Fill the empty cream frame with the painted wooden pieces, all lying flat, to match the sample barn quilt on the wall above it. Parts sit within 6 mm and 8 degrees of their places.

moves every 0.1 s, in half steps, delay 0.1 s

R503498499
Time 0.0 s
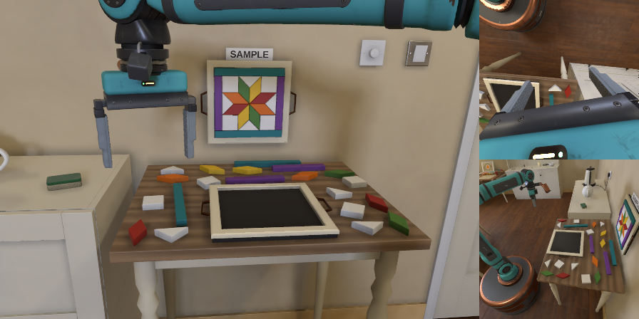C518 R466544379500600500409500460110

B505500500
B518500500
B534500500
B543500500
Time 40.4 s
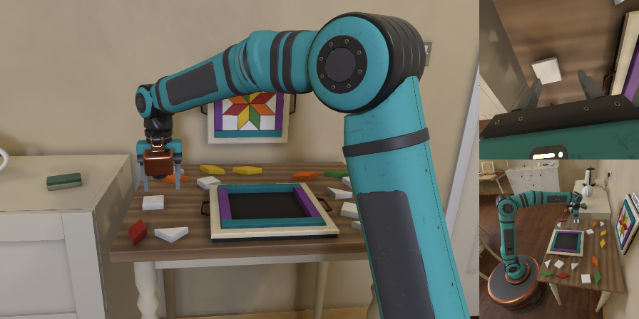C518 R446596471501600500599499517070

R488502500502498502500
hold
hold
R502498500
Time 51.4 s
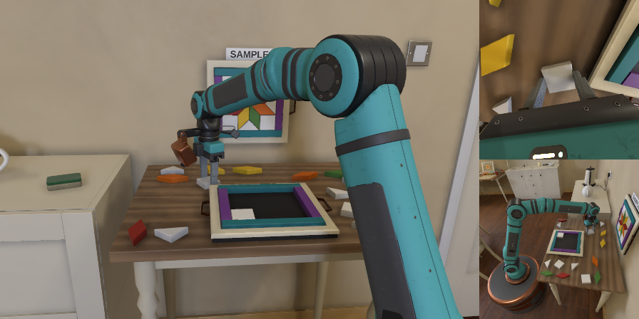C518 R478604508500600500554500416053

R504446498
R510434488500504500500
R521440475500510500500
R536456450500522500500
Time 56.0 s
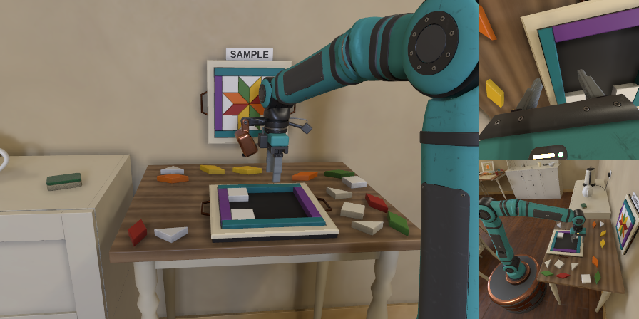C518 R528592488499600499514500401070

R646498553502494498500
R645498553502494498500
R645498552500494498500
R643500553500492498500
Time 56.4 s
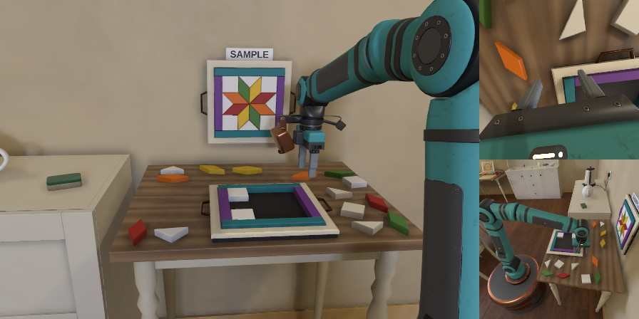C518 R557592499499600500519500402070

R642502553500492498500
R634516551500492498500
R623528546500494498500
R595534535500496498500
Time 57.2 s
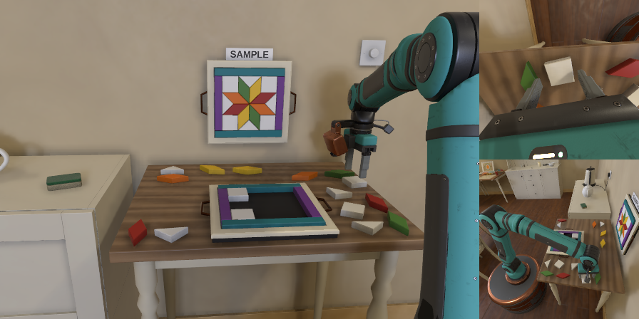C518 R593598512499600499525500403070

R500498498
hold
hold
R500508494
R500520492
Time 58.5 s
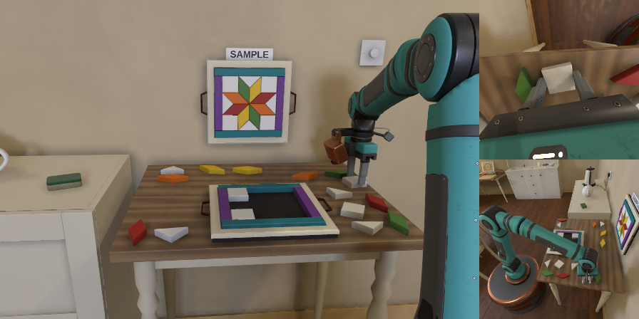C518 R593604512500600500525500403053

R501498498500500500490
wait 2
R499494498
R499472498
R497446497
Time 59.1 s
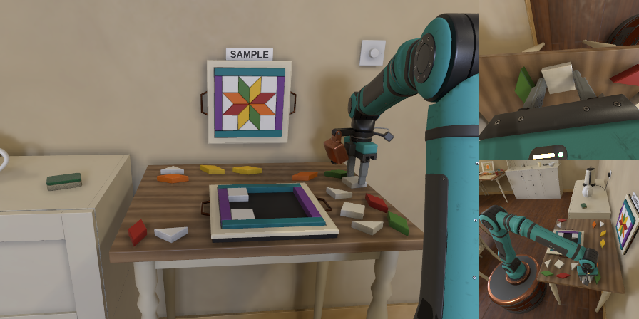C518 R593604512500600500525500403053

R488432491
R472436482500502500500
R441450466500506500500
R414466451500508500500
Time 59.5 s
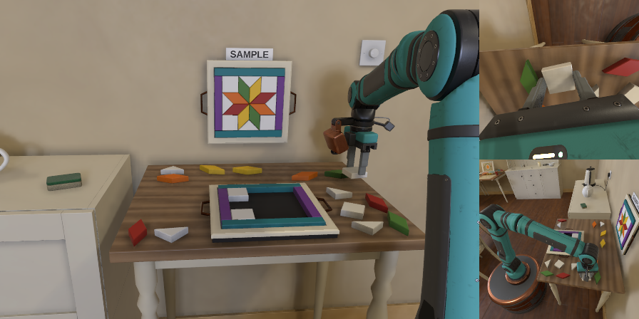C518 R590593510500600500525500403053

R392480438500508500500
R380488433500508500500
R374494429500510502500
R374498429500510502500
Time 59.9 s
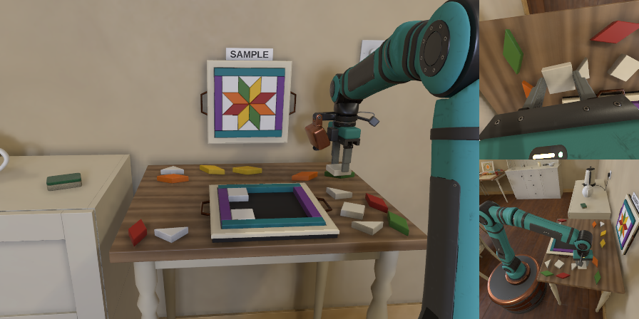C518 R574590501501600500520500402053

R373498427500510502500
R375500428500510502500
R379508430500510502500
R390516438500510502500
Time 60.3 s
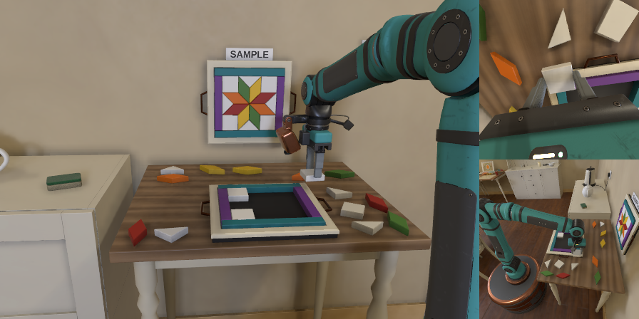C518 R552590489500600500514500401053

R415520451
R443516468500504502500
R472510483
R489502493
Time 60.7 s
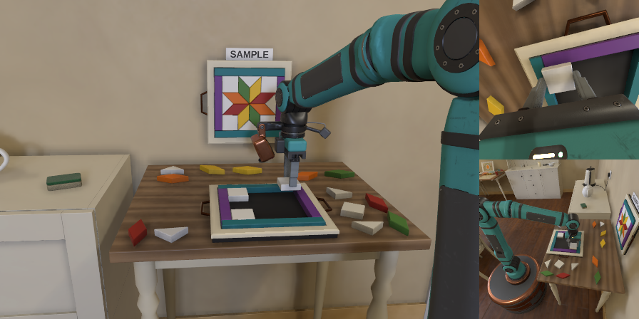C518 R535594479500600500509500400053

hold
hold
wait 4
R500502498
R500506496
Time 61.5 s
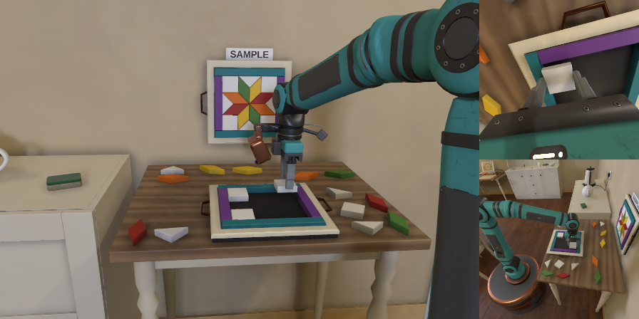C518 R534594479500600500509500400053

R500510496
R502514498
R504516502
R507516509
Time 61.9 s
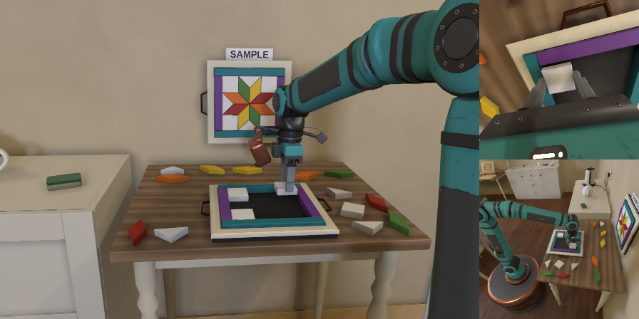C518 R534597479500600500509500400053

R505510507
R504506504
hold
hold
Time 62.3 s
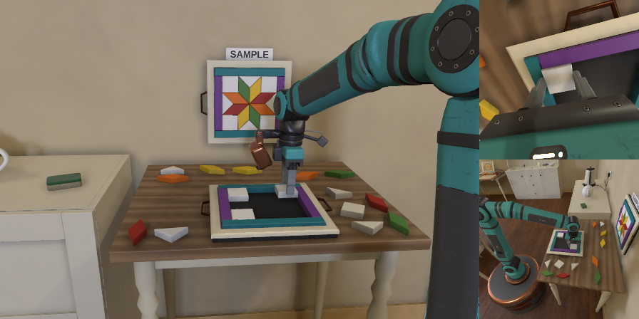C518 R535599480499600500509500400053

R500498498
hold
hold
R500498498500500500510
R500498498500500500508
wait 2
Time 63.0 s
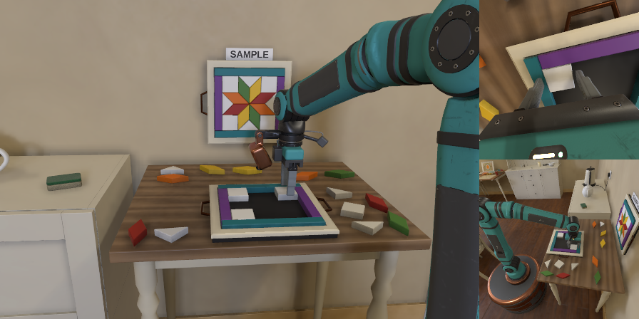C518 R535599480500600500509500400061

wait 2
R500486498
R502476496500500500509
R515472491500506500500
R532474485500512500500
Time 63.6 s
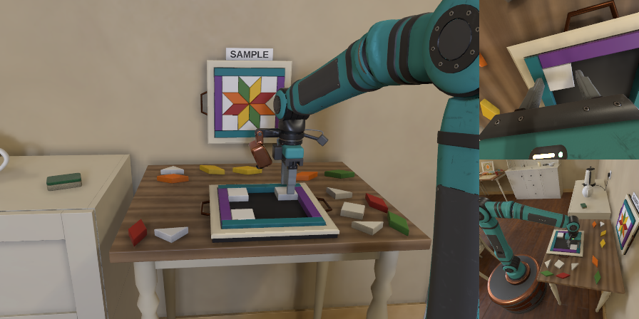C518 R535597480500600500509500400070

R565480469500522500500
R595484456500532500500
R622490443500542500500
R632496438500548498500
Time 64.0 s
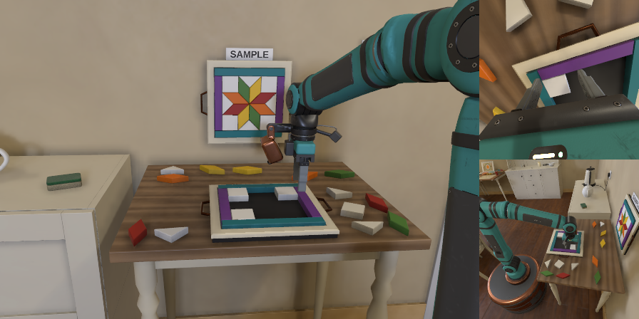C518 R547593474499600500494500400070

R631510437500548498500
R622520442500544498500
R594524456500534498500
R563522469499522498500
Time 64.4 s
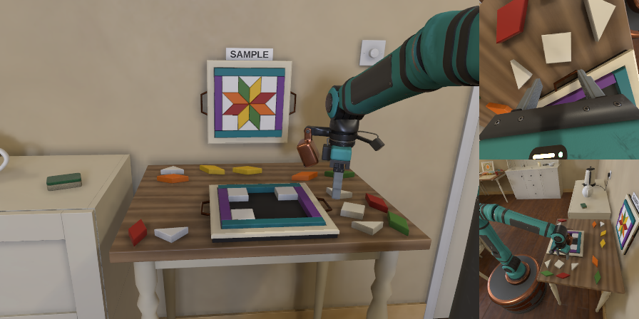C518 R570595464499600500466499406070

R532512483501512497500
R514506492
hold
hold
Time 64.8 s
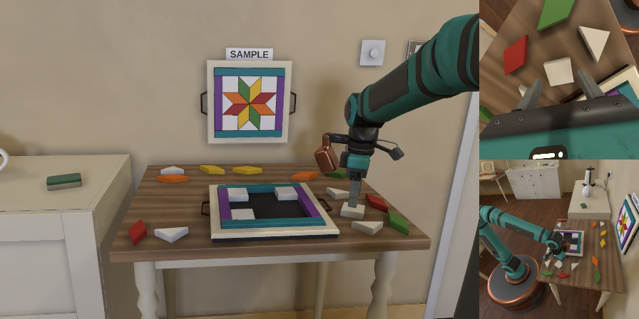C518 R576598461500600500459500409070

hold
R500510496
R502522495
R502528495
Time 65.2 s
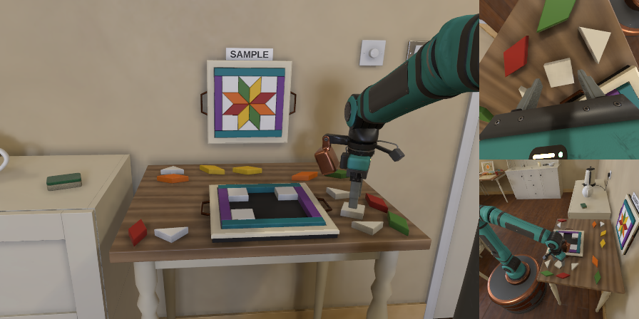C518 R576599461500600500459500409070

R503524497
R501516497
R501508497500500500460
R499502498500500500460
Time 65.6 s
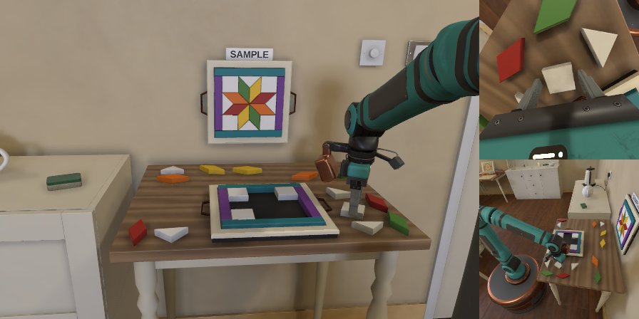C518 R576603461500600500459500409070

R499498498500500500460
R499498498500500500490
R499498498500500500490
R499498498500500500490
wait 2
R499494498
R501470497
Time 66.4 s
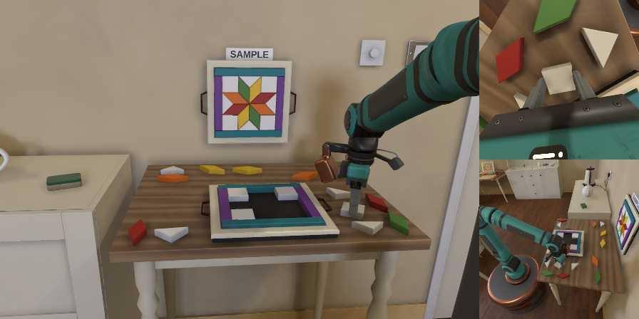C518 R576604461500600500459500409053

R499446498
R486434493500496500500
R468442488500488500500
R438456477500476500500
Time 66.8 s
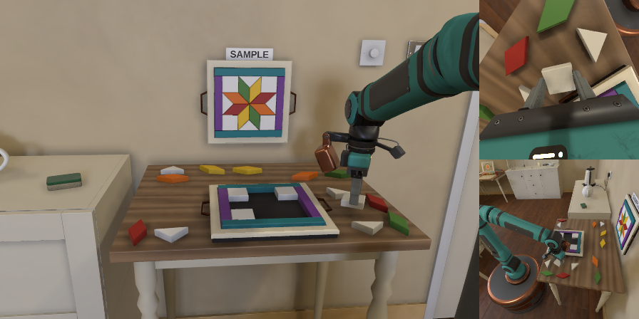C518 R575595460500600500461500408053

R408470467500466500500
R384482457501458502500
R371492455501454502500
R373504456499454502500
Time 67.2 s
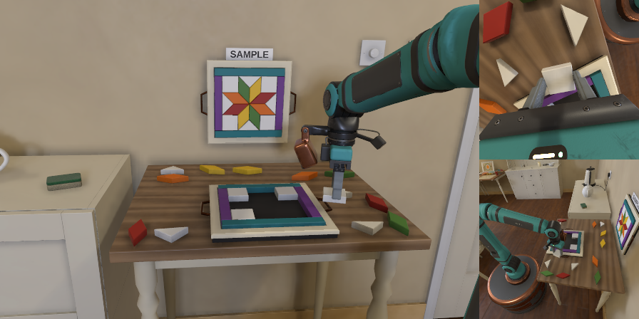C518 R556591454501600500484500401053

R380514458498456502500
R407516468498466502500
R438514477500476502500
R468508487
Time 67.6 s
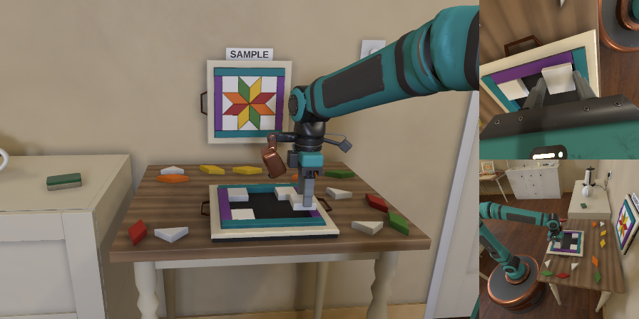C518 R539593448501600500506500400053

hold
hold
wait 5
R502504500
R504510500
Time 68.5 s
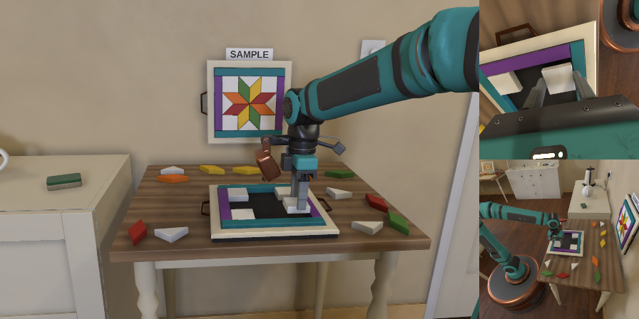C518 R537594447500600500509500400053

R502514500
R502514498
R505514494
R507514491
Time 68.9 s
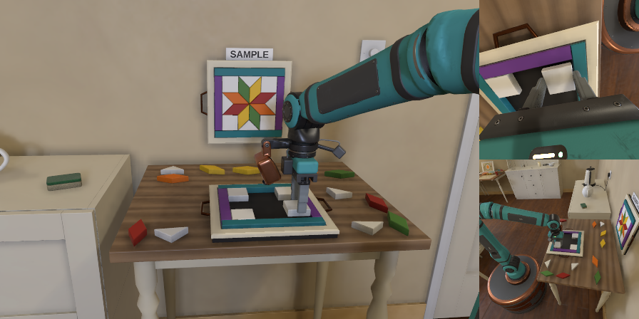C518 R537596448500600500509500400053

R507510491
hold
hold
hold
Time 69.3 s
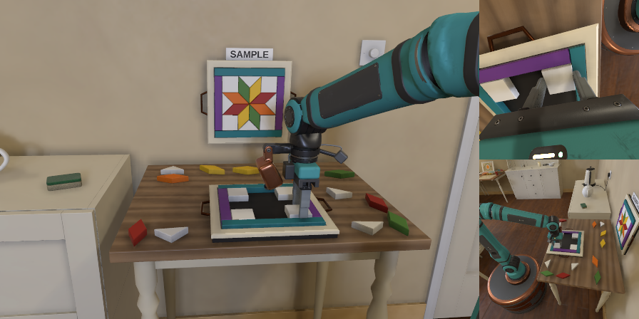C518 R538598447500600500509500400053

R500500498500500500510
R500500498500500500508
hold
hold
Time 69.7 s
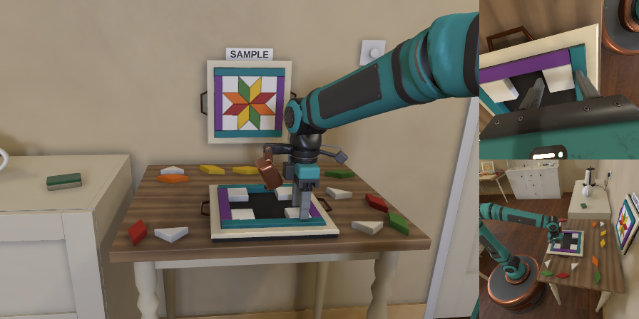C518 R538599447500600500509500400061

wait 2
R500486498
R504476498500500500493
R514472495
R533474491500502500500
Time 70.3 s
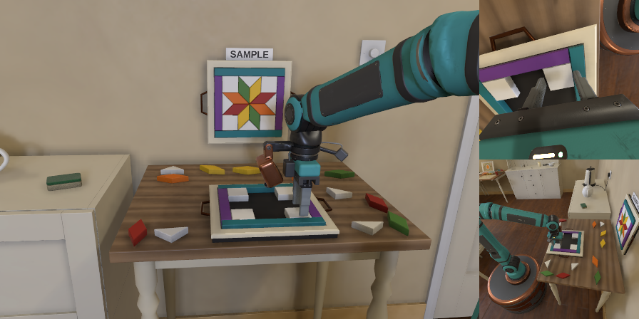C518 R538596446500600500509500400054

R566480486500504500500
R596486478500508500500
R623492472500510500500
R634500469500510500500
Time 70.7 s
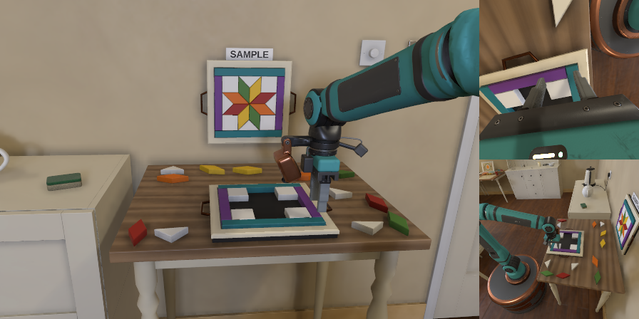C518 R553593443499600500505500400054

R634510471500510498500
R625522472500508498500
R596524478500506498500
R566520482500504498500
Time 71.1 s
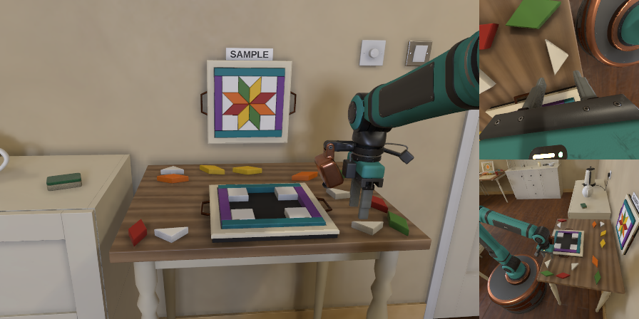C518 R575596439498600500500500400054

R534512490
hold
hold
R502498500
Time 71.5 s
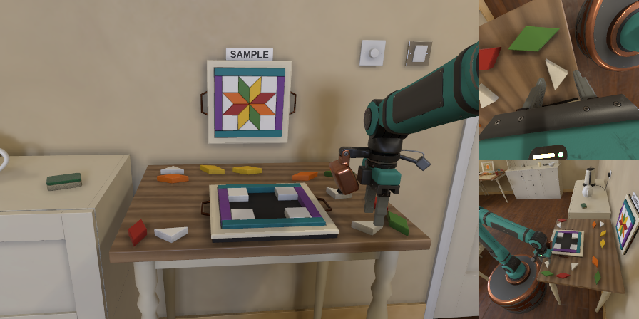C518 R579598438499600500499500400054

hold
hold
R500498498
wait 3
R498510498
R496522498
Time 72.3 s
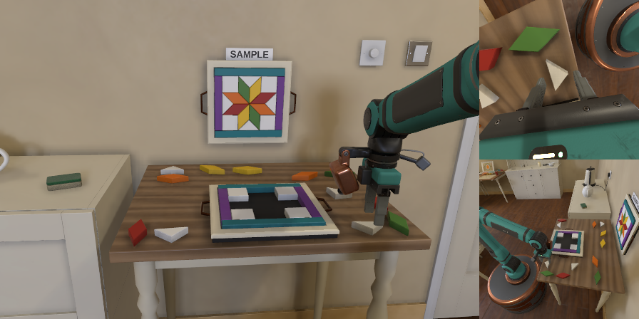C518 R579598438500600500499500400054

R496528498
R498524498
R500516498502500500500
R500508498502500500460
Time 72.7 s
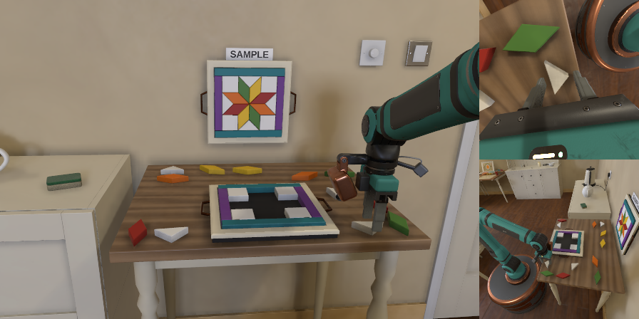C518 R579603438500600499499499400054

R500502498502500500460
R500500498500500500460
R500498498500500500463
hold
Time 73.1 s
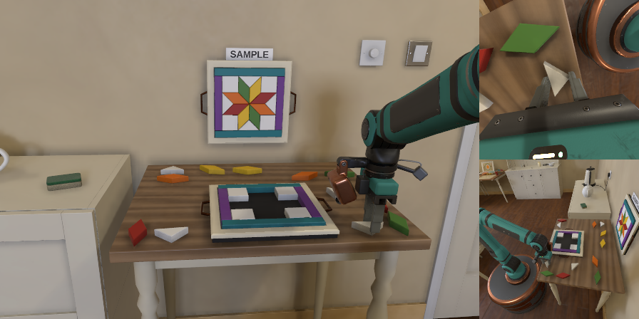C518 R579604438500600500499500400037

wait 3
R500494498
R500472498
R498446498500502500500
R492436504500508500500
R480440510500520500500
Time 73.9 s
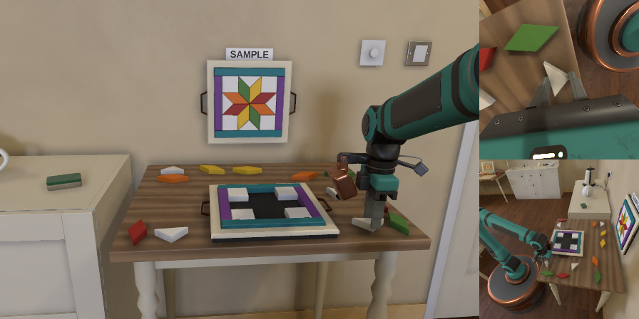C518 R579600438500600500499500400037

R461458523500540500500
R440470534500560500500
R425484544500576500500
R415490549500584500500
